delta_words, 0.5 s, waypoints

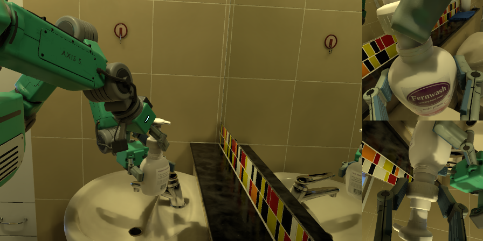R -54 210 696, 39 71 59, -83 0 55, 44. L -46 283 693, 67 14 -72, -73 0 -68, 86. Base. Camera 384, 1 21 98, 100 -5 0

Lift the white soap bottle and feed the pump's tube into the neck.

R down 23 close 8 L near 1 tipaway 0 close 29 B501499500
